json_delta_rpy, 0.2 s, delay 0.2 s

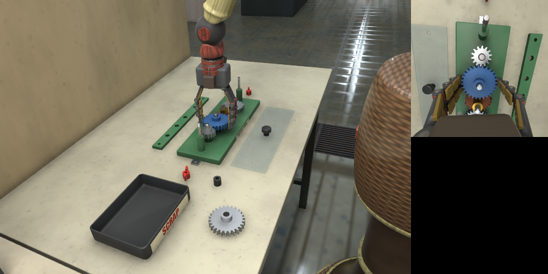R 597 101 57, 1 0 -100, 96 29 1, 87. Base. Camera 83 808 571, 52 -65 -55, -81 -58 -8

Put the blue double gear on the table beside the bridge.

{"arm": {"position": {"x": 0.1, "y": 0.7, "z": 29.2}, "grip": 0.59}}
